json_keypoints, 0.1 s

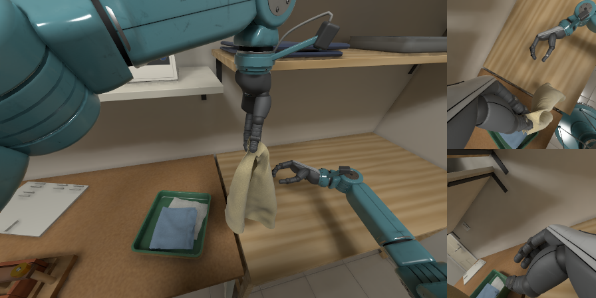R 475 -290 179, -14 98 -16, 99 14 -1, 25, tips 15 27 125, 21 67 125, 4 67 125. L 387 -128 410, -57 20 -80, -75 27 60, 0, tips 15 -42 125, 21 -52 126, 4 -48 124. Base. Head -12 38. Camera 161 -18 592, 77 -16 -62, -21 -98 0
{"right": {"points": [491.8, -407.3, 198.3, 452.8, -293.2, 179.3, 497.0, -286.9, 179.0], "thumb": [15.4, 27.2, 124.6], "index": [21.2, 66.5, 125.2], "middle": [3.9, 67.1, 125.1]}, "left": {"points": [455.2, -152.7, 506.0, 379.4, -125.8, 416.4, 394.4, -131.2, 404.3], "thumb": [14.9, -42.1, 125.3], "index": [21.5, -51.9, 126.2], "middle": [3.6, -48.3, 124.3]}, "base": [0.0, 0.0, 0.000], "head": [-0.209, 0.664]}

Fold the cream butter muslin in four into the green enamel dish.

{"right": {"points": [497.4, -402.7, 198.0, 455.2, -289.5, 180.3, 499.4, -282.0, 180.0], "thumb": [15.5, 26.9, 124.6], "index": [21.1, 66.3, 125.4], "middle": [4.0, 67.4, 125.1]}, "left": {"points": [451.2, -160.1, 506.7, 379.7, -125.4, 416.2, 394.1, -132.5, 404.3], "thumb": [19.4, -75.5, 109.4], "index": [18.7, -28.2, 114.9], "middle": [4.8, -39.6, 119.3]}, "base": [0.0, 0.2, 0.000], "head": [-0.212, 0.664]}
